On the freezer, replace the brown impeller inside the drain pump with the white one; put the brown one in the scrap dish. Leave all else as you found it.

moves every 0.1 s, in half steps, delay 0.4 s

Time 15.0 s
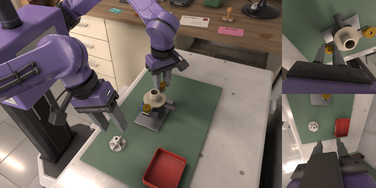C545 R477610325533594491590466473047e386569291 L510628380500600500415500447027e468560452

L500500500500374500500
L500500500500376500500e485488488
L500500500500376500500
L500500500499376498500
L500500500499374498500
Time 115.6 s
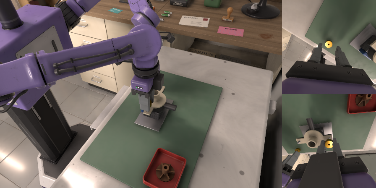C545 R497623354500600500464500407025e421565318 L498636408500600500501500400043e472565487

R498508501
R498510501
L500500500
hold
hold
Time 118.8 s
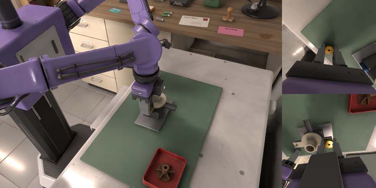C545 R497627354500600500457500410025e422566318 L498646409500600500527500404027e474569486

R502504499498630501500 L520386506500454500500
R502504499498632501500 L541396511501454502500
R502504499500632500500 L573428519501454502500
R502504499500632500500 L596464526501456502500
R502504499498632501500 L594498527502456499500
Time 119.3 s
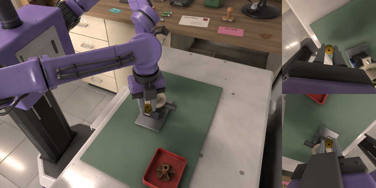C545 R497627354500600501401500484025e422566318 L498632409500600500548499412027e470563487

R502504499498630501500 L576516522502450499500
R502504499500630500500e499494506 L545518514501426497500
R502504499500630500500 L520510506499400498500
R502504499500632500500 L506502501499382498500
R502504499500632500500 L502500499500376500500
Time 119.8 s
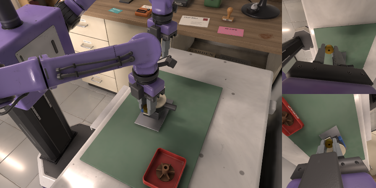C545 R497627354500600500435500576025e422566318 L513617413499600500576501435027e469560484

R502504499500632500500 L502502499501374502500
R502504499500632500500 L502502499501382502500
R502504499500630500500 L500500500500418500500
R502504499500630500500
R502504499500630500500
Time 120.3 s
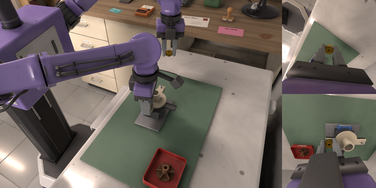C545 R497627354500600500531500595025e421564319 L519619415500600500600500505027e470561483

R502504499500632500500e499492506
R502504499500632500500
R502504499500632500500
R502504499500632500500
R502504499500630500500
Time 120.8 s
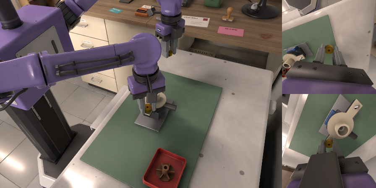C545 R497627354500600500597500523025e421564320 L519619415500600500582500557027e470561483

R502504499500630500500
R502504499500624500500
R502504499500586500500
R502504499500544500500 L502500499500498500500
hold
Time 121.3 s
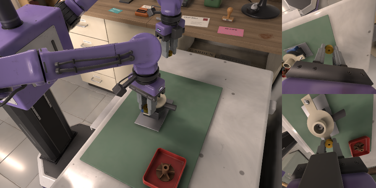C545 R497627354500600500570500429025e421562321 L519619415500600500582500557027e470561483

hold
hold
hold
hold
R502504499500498500511
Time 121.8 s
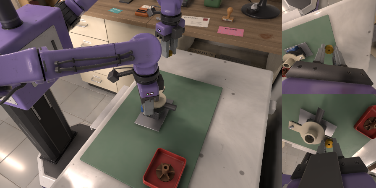C545 R497627354500600500519500402025e421562321 L519619415500600500582500558027e470561483

hold
hold
R502504499500500500500
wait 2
R498498501500476500500
R498498501500432500500
R498498501500392500500
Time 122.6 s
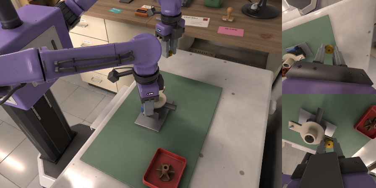C545 R498628354500600500519500402036e421562321 L519619415500600500582500558027e470561483

R500500500500374500500
R500500500500370500500
R499500498500370500500
R500498500500370500500
R500498500500368500500
